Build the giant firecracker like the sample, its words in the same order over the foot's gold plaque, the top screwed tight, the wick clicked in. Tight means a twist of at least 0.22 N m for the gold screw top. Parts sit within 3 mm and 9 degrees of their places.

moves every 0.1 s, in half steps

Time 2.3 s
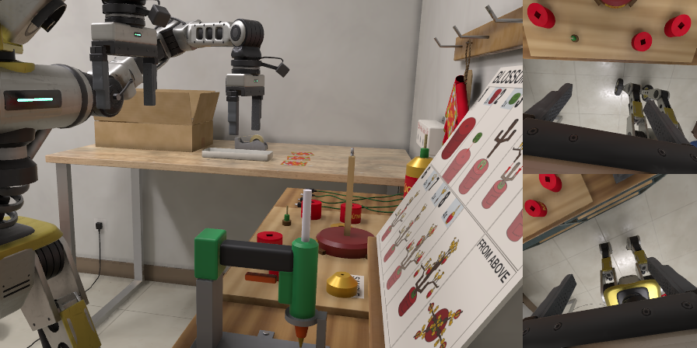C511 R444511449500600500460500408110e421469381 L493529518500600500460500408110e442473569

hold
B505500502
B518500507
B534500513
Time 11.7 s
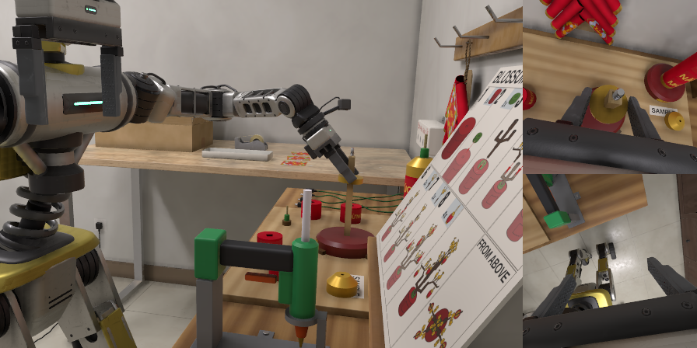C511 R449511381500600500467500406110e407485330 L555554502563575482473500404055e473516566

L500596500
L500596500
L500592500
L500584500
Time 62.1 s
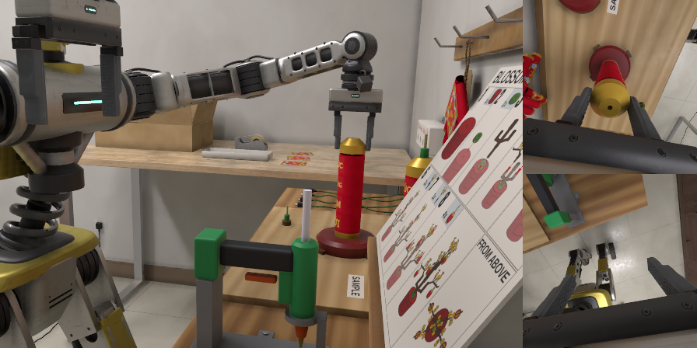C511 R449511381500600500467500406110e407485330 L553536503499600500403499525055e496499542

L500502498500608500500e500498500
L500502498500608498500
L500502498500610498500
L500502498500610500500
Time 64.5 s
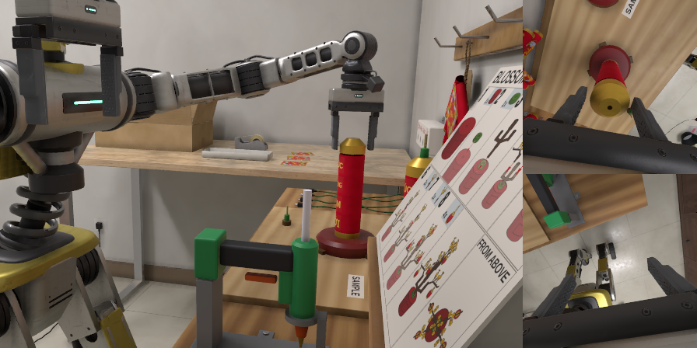C511 R449511381500600500467500406110e407485330 L553536503500600500401500487068e496499542

L500500500500392500500e496494502
L500500500500392500500
L500498500498392500500
L500500500498392500500
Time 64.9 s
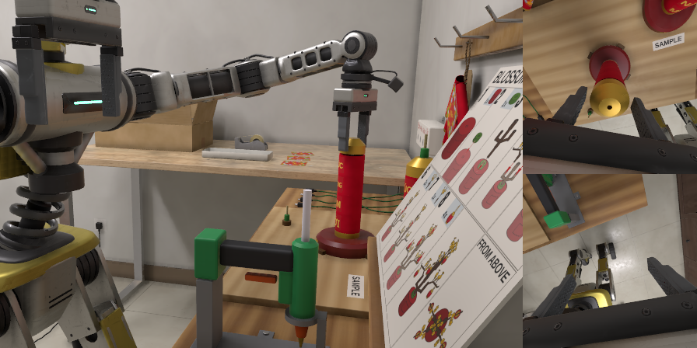C511 R449511381500600500467500406110e407485330 L553535503500600500442500418068e495498542

L500500500500390500500
L500500498500392500500e500496500
L500500498500392500500
L500500500500392500500
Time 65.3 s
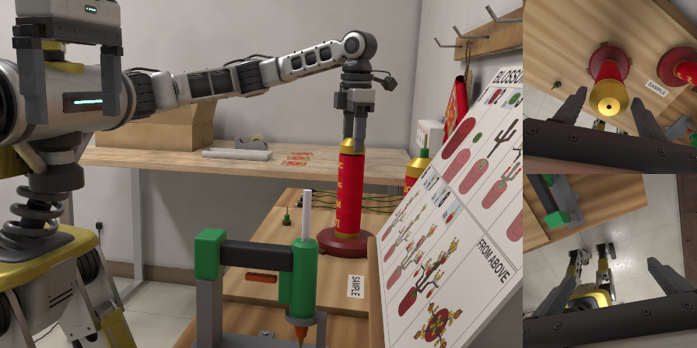C511 R449511381500600500467500406110e407485330 L553535502500600500522500402068e495498543

L500502502500392500500e500496500
L500500500500392500500
L500498500500392500500
L500500500500392500500
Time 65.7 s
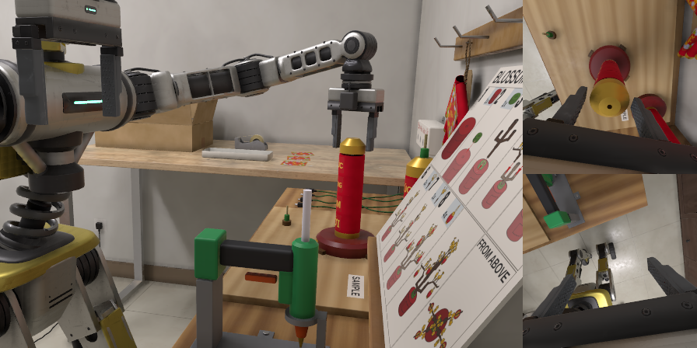C511 R449511381500600500467500406110e407485330 L553535503500600500587500450068e495498543

L500500500498392500500e498494502
L500500500500392500500
L500500500500396500500
L500502500500422500500
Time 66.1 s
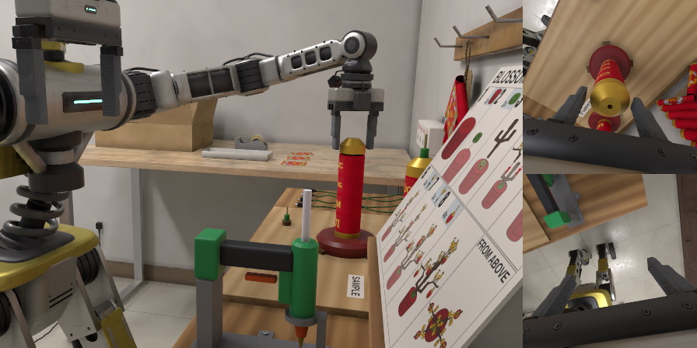C511 R449511381500600500467500406110e407485330 L553535502500600500596500529068e495497543

L500500502500454500483
L500500500500492500500
L500500500500528500500
L500500500500566500500e496496502
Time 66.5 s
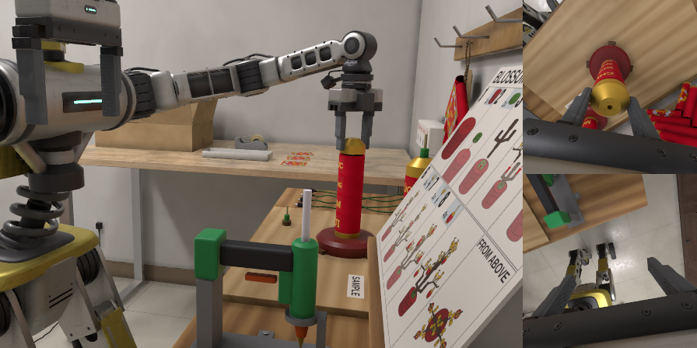C511 R449511381500600500467500406110e407485330 L553535503500600500593500538055e495498543

L500500500500594500500
L500500500500606500500
L500500500500610500500
L500502500500610500500e500498500
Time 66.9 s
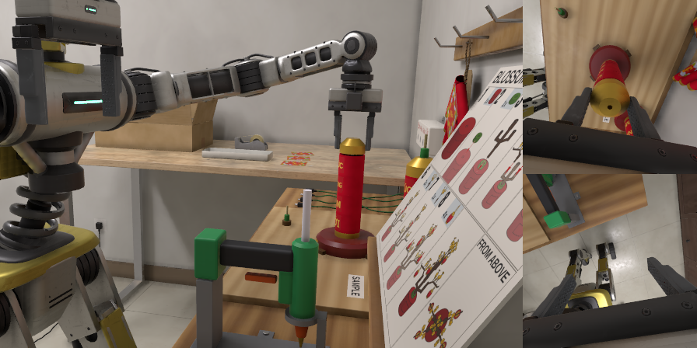C511 R449511381500600500467500406110e407485330 L552535503500600500593500463055e495498543

L502502500500608500500
L502502500500608500500
L502502500500608498500
L502502500500608500500
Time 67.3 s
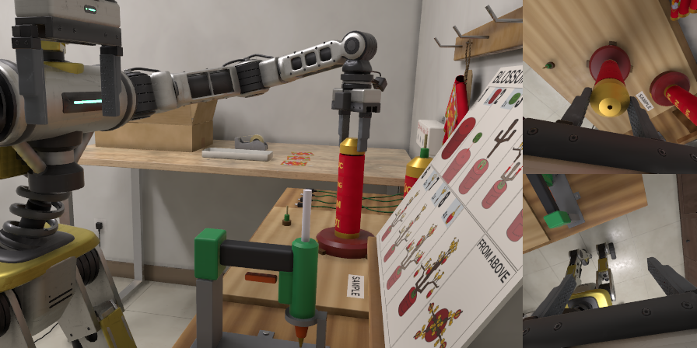C511 R449511381500600500467500406110e407485330 L552536503500600500535500406055e495498543

L502502500500608500500e502498498
L502502500500608500500
L502502500500608500500
L502502498500608500500
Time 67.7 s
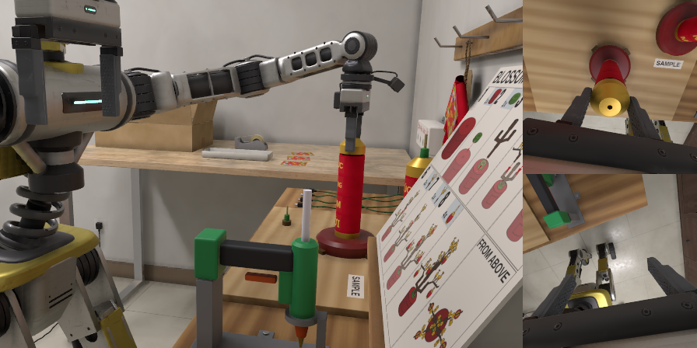C511 R448511381500600500467500406110e407485330 L552536503499600500464500407055e495499542

L502502498500610500500e498496500
L502502498500610500500
L502502498500608500500
L500502498500608500500
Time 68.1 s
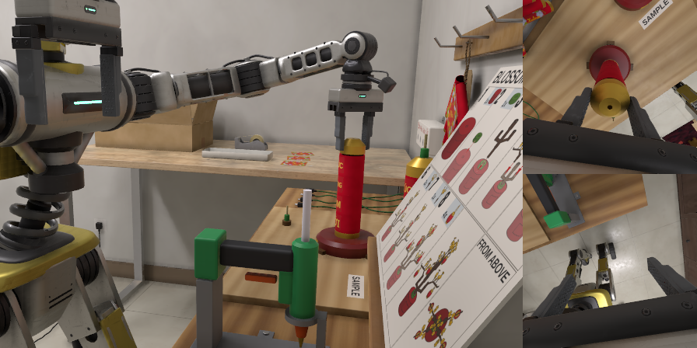C511 R449511381500600500467500406110e407485330 L552536503499600500404500473055e496499542

L500502498500608500500
L500502498500608500500e498498502
L500502498500610500500
L500502498500610500500
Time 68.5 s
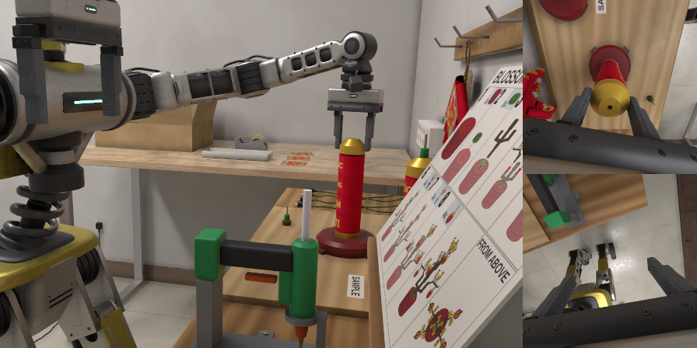C511 R449511381500600500467500406110e407485330 L553536503500600501415500553055e496499542

L500502498500608500500
L500502498500608500500e500498500
L500502498500610500500
L500502498500610500500
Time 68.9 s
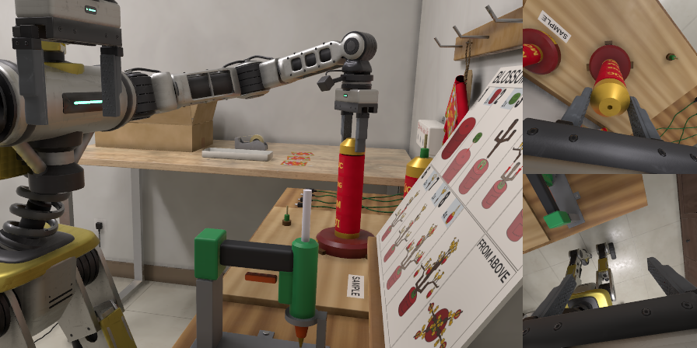C511 R449511381500600500467500406110e407485330 L553536503500600500482500598055e495499543

L500502500500604500500
L500502500500578500500
L500502500500548500500
L500502500500522500500
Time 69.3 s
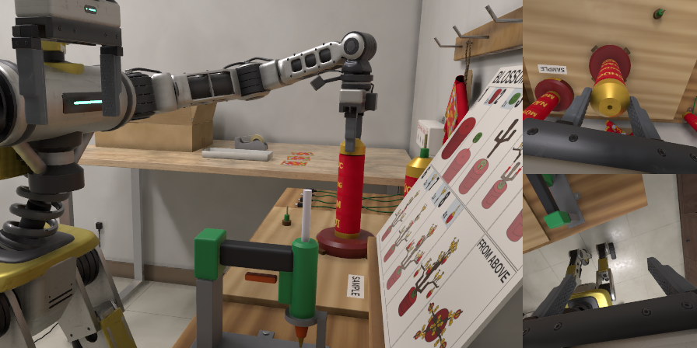C511 R449511381500600500467500406110e407485330 L553536503500600500538500593055e496500543

hold
hold
L500502500500484500513e500492500
L500500500500464500500
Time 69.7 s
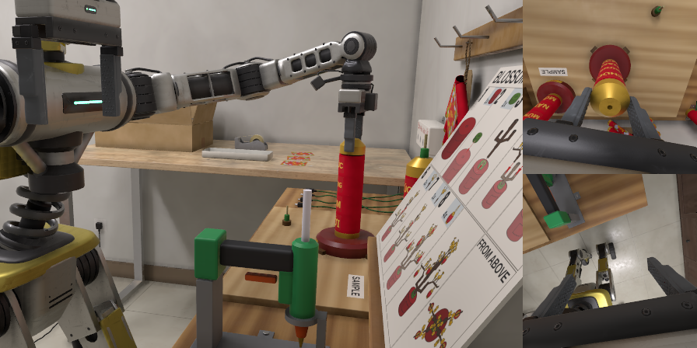C511 R449511381500600500467500406110e407485330 L553536503500600500542500591055e495499543

L500500500500434500500
L500498500500406500500
L500500500500394500500
L500500500500392500500e502496498
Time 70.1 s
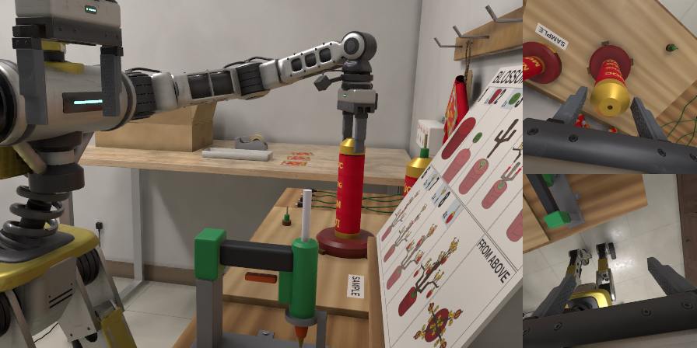C511 R449511381500600500467500406110e407485330 L553536503500600500476500597068e496500543

L500500500500392500500
L500498500500392500500
L500500500500392500500e502496498
L500500500500392500500
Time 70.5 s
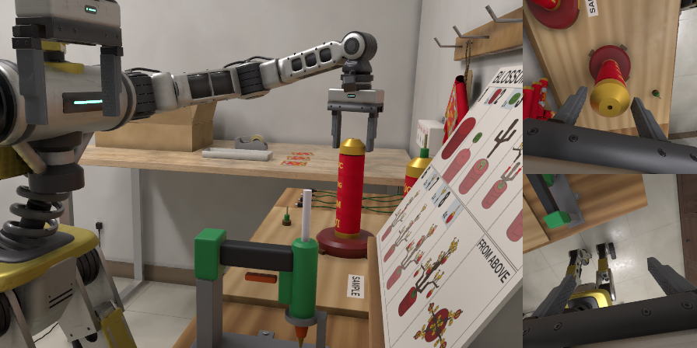C511 R449511381500600500467500406110e407485330 L553536503500600500412500548068e495499542

L500500500500392500500
L500500500500390500500e502496498
L500500500500390500500
L500500500498392500500
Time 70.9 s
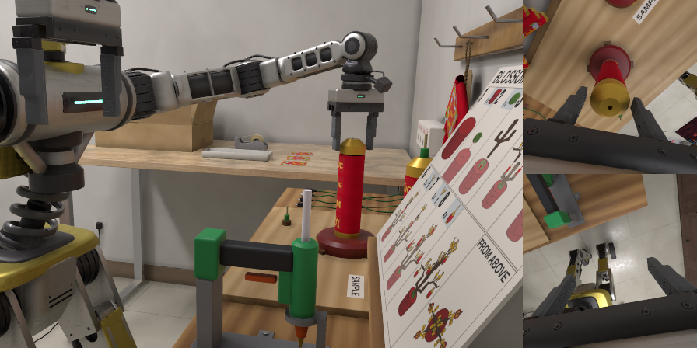C511 R449511381500600500467500406110e407485330 L553536503500600501406500467068e495499542

L500502500498392500500
L500500500500392500500e496494502
L500500500500392500500
L500498500500392500500
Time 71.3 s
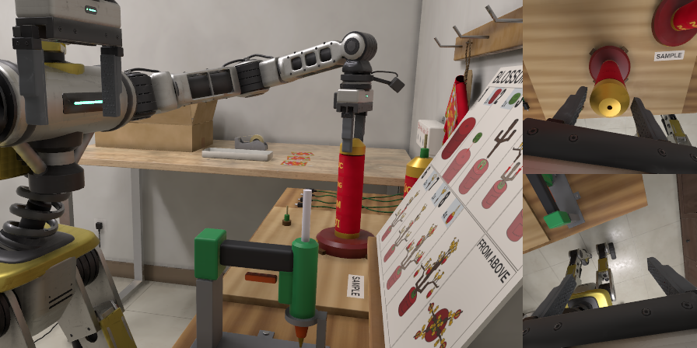C511 R449511381500600500467500406110e407485330 L553536503500600500461500408068e495498543

L500500500500392500500
L500500500500392500500
L500500500500392500500e500496500
L500500500498392500500
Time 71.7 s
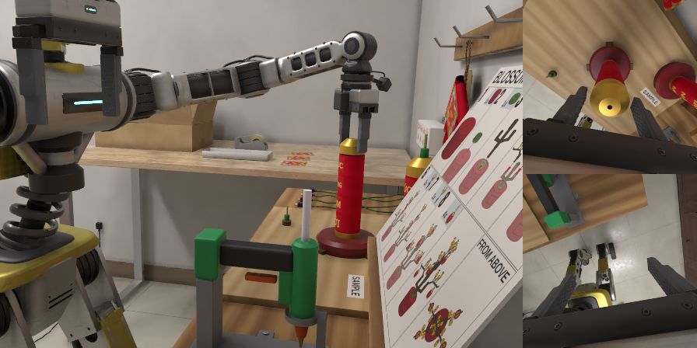C511 R449511381500600500467500406110e407485330 L553536503500600500541500409068e495498543

L500500498498392500500
L500502500500392500500e496494502
L500500500500392500500
L500498500500392500500
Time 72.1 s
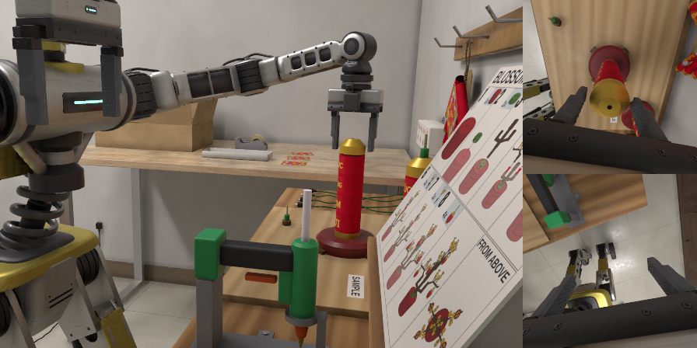C511 R449511381500600500467500406110e407485330 L553536503500600500595500469068e495497543

L500500500500392500500
L500502500500396500500
L500500500500422500500e498494500
L500500500500456500484
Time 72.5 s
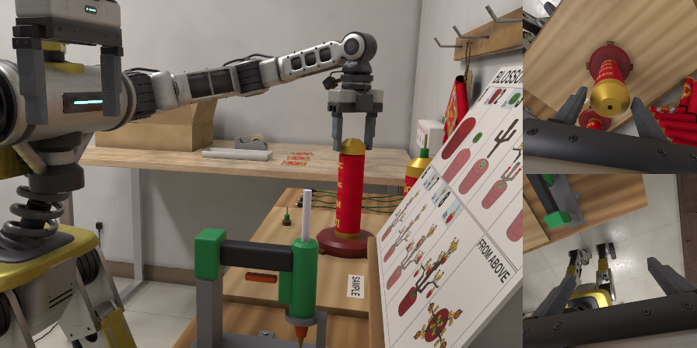C511 R449511381500600500467500406110e407485330 L553536503500600500593500536068e495497543

L500498500500494500500
L500500500500528500500
L500500500500564500500
L500500500500594500500
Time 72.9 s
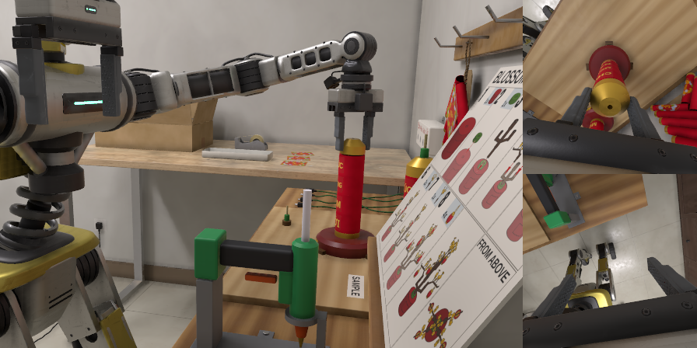C511 R449511381500600500467500406110e407485330 L553536503500600500597500523055e495497543

L500500500500606500496
L500500500500608500500e500498500
L500502500500608500500
L502502500500608500500
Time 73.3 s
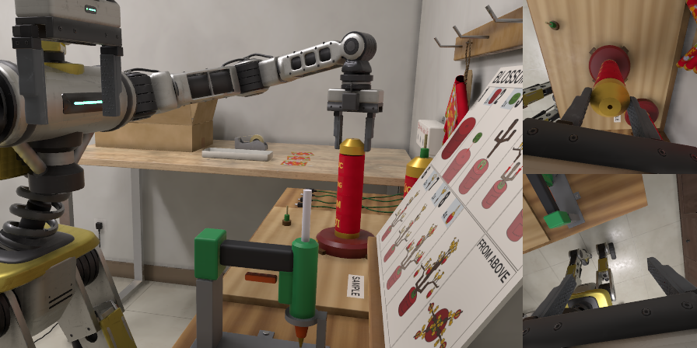C511 R449511381500600500467500406110e407485330 L552536503500600500583500445055e495498543

L502502500500610500500
L502502500500610500500e500498500
L502502500500608500500
L502502500500608500500
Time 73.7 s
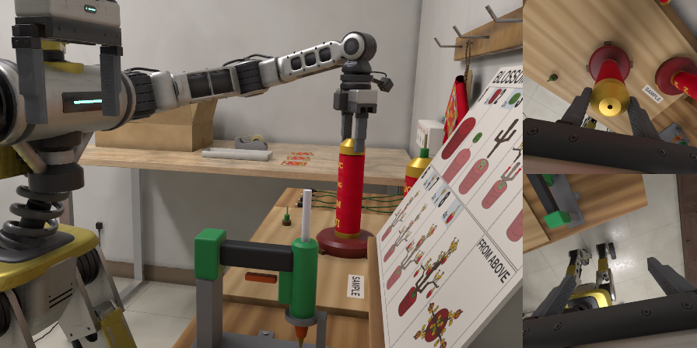C511 R448511381500600500467500406110e407485330 L552536503500600500515500401055e495498543

L502502500500608500500
L502502500500608500500e498496500
L502502498500608500500
L502502498500608500500
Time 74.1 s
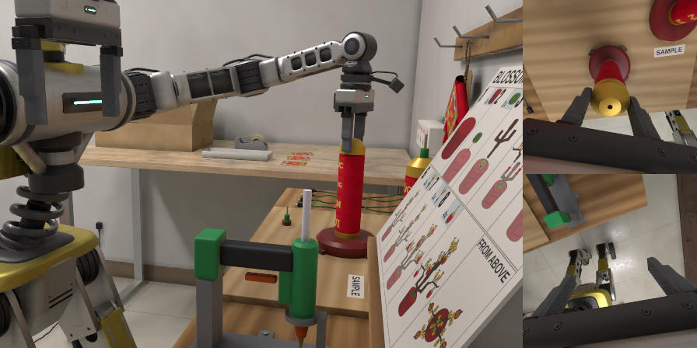C511 R448511381500600500467500406110e407485330 L552536503499600500437499422055e495498543

L502502498500610500500
L502502498500610498500
L502502498500608498500e498498502
L502502498500608500500
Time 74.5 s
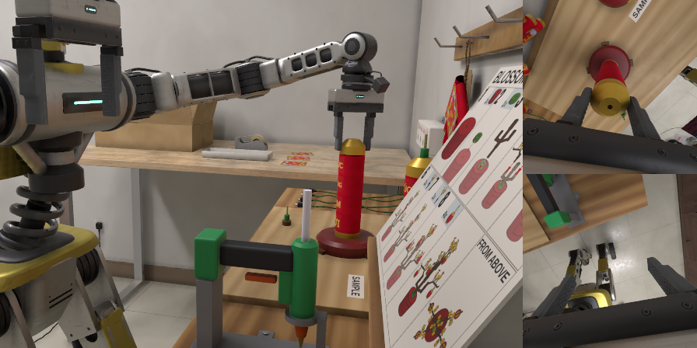C511 R449511381500600500467500406110e407485330 L552536503499600500400499494055e495499543

L502502498500608498500
L500502498500608498500
L500502498500610498500
L500502498500610500500e500498500
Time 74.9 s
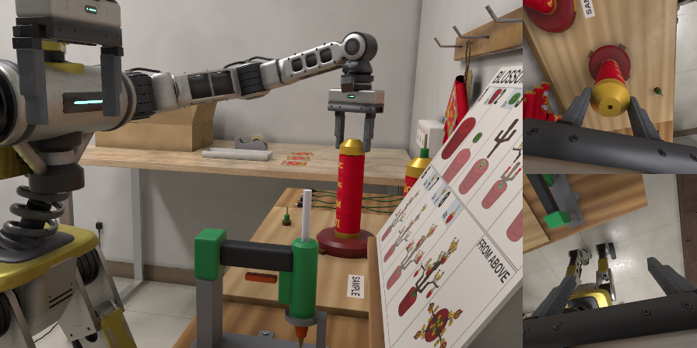C511 R449511381500600500467500406110e407485330 L553536503500600501428499570055e496500542

L500502498500608500500
L500502498500608500500
L500502498500608500500
L500502498500604500500e500498500
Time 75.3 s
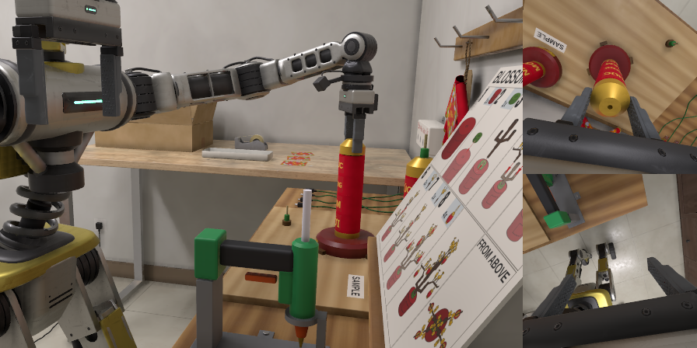C511 R449511381500600500467500406110e407485330 L553536503500600500503500600055e496500542

L500502500500578500500
L500502500500548500500
L500502500500524500500
hold
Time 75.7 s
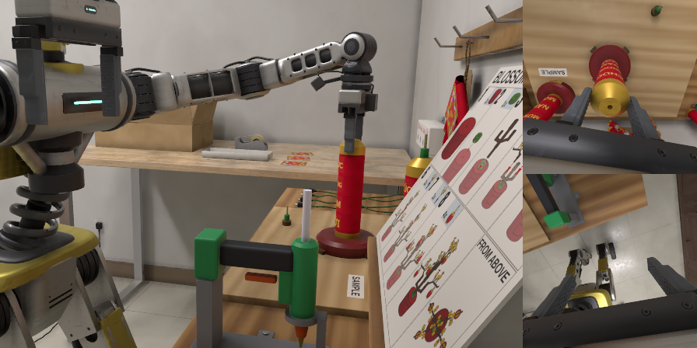C511 R449511381500600500467500406110e407485330 L553536503500600500543500590055e495499543

hold
L500502500500484500513
L500500500500464500500
L500500500500432500500
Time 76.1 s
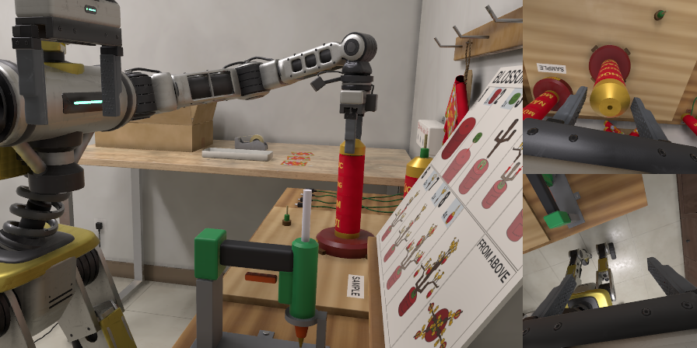C511 R449511381500600500467500406110e407485330 L553536503500600500536500593068e496500543

L500500500500406500500e502496498
L500500500500394500500
L500498500500392500500
L500500500500392500500e496496502
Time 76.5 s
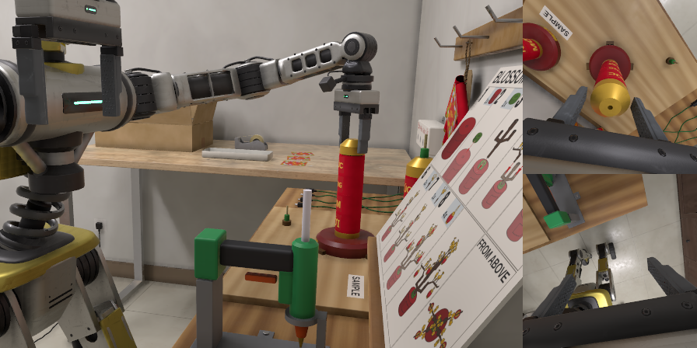C511 R449511381500600500467500406110e407485330 L553536503500600501457499590068e496500542

L500500500500392500500
L500498500500392500500
L500500500500390500500
L500500500500390500500
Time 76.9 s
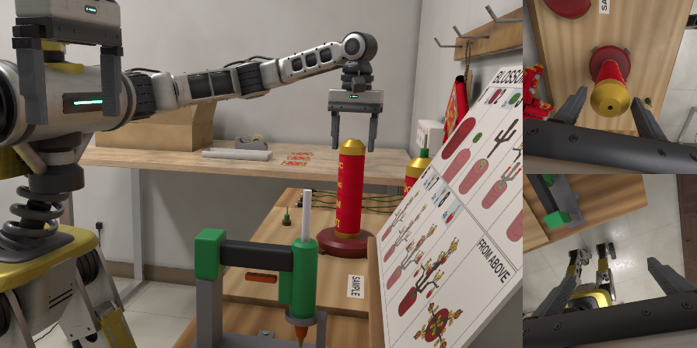C511 R449511381500600500467500406110e407485330 L553536503500600500404500528068e496499542

L500500500500392500500e496492502
L500500500500392500500
L500500500500392500500
L500502500500392500500
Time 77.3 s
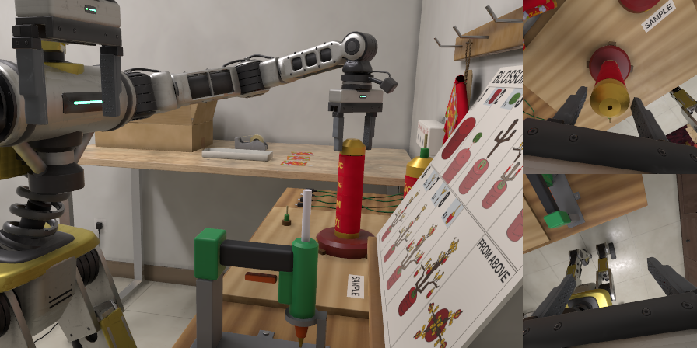C511 R449511381500600500467500406110e407485330 L553536503500600500414500448068e495499542

L500500500500392500500
L500500500500392500500e496494502
L500500500500392500500
L500500500498392500500
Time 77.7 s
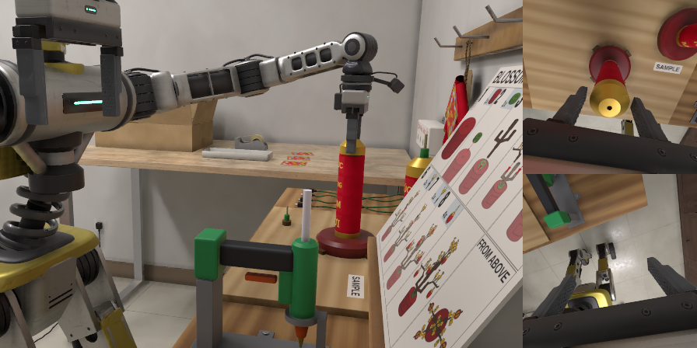C511 R449511381500600500467500406110e407485330 L553536503500600500480500402068e495498542

L500500500500392500500
L500500500500392500500
L500500500500392500500e500496500
L500500500500392500500
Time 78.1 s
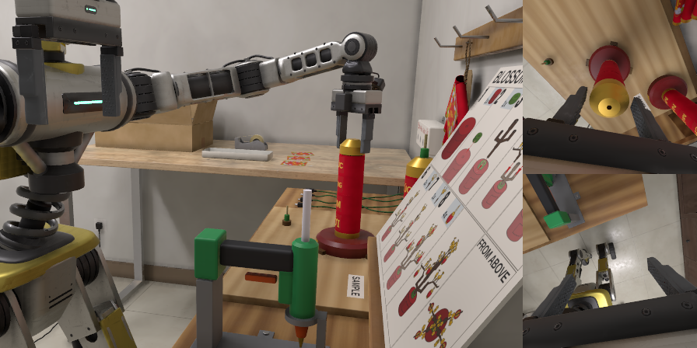C511 R449511381500600500467500406110e407485330 L553536503500600500559500419068e495498543

L500500500500392500500
L500500500500392500500e496494502
L500500500500392500500
L500498500500392498500
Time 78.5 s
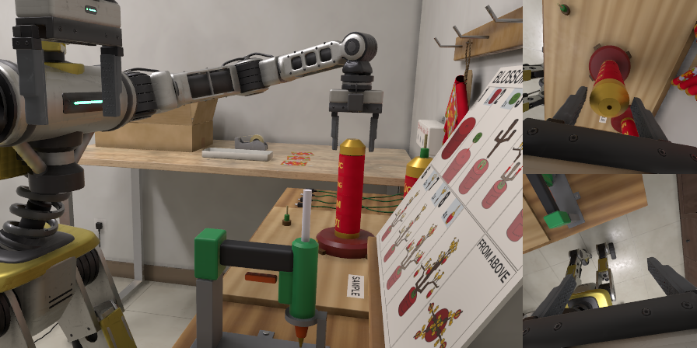C511 R449511381500600500467500406110e407485330 L553536503500600500599500489068e495497543

L500500500500396500500
L500502500500422500500
L500502500500454500484
L500500500500492500500
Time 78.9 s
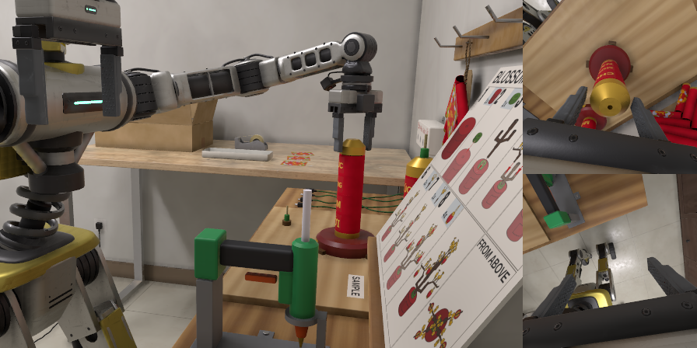C511 R449511381500600500467500406110e407485330 L553536503500600500589500546063e495498543

L500498500500528500500
L500500500500566500500e500496500
L500500500500594500500
L500500500500606500496
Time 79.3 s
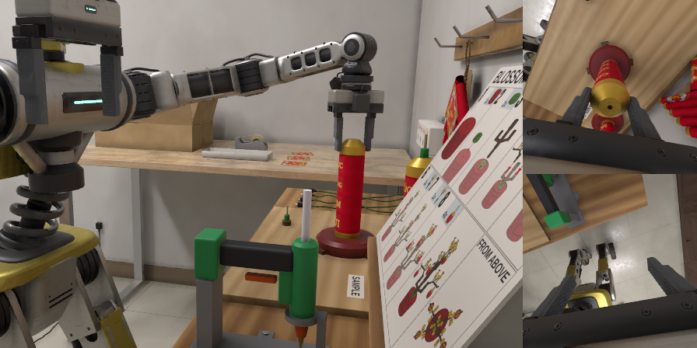C511 R449511381500600500467500406110e407485330 L553536503500600500600500503055e495498543

L500500500500608500500
L500500500500608500500e500498500
L502500500500608500500
L502500500500608500500
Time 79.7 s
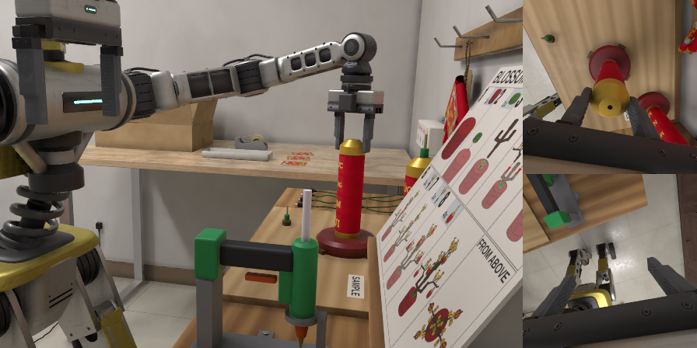C511 R449511381500600500467500406110e407485330 L552536503500600500570500429055e495498543

L502500500500610500500
L502502500500610500500e498496500
L502502500500608500500
L502502500500608500500
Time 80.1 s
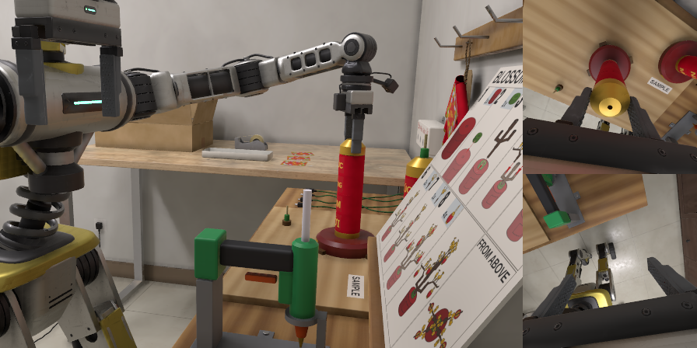C511 R448511381500600500467500406110e407485330 L552536503500600500494500400055e495498543

L502502500500608500500
L502502498500608500500
L502502498500608500500e502498498
L502502498500608500500
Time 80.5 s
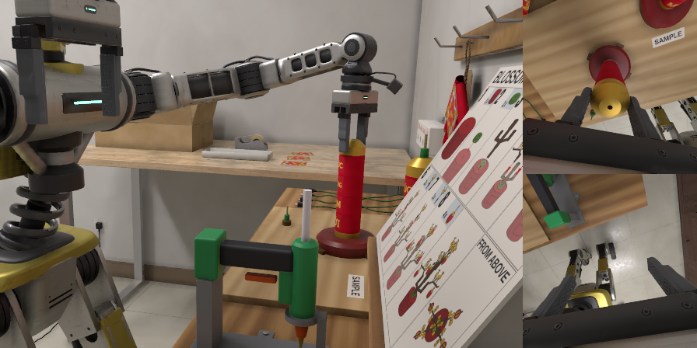C511 R449511381500600500467500406110e407485330 L552536503499600500423500436055e495499543

L502502498500610500500
L502502498500610500500
L502502498500608500500e498496500
L500502498500608500500
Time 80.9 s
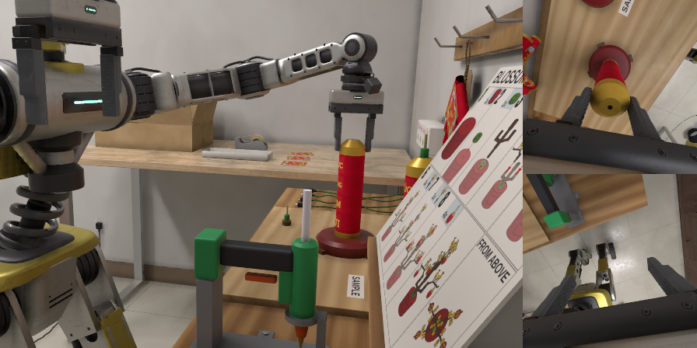C511 R449511381500600500467500406110e407485330 L553536503499600500400499504055e495499543

L500502498500608500500
L500502498500608500500
L500502498500610500500
L500502498500610500500e498500502
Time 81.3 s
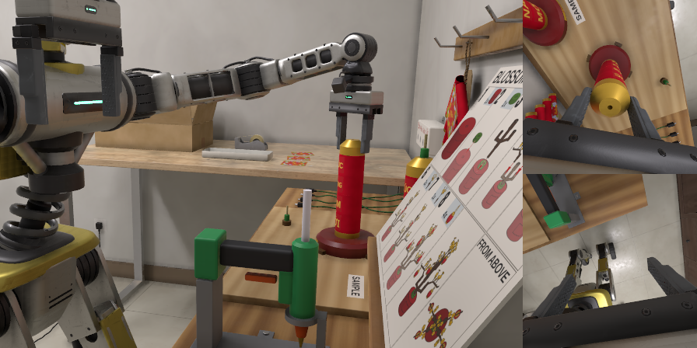C511 R449511381500600500467500406110e407485330 L553536503500600500444500583055e496500542

L500502498500608500500
L500502498500608500500
L500502498500604500500
L500502500500578500500
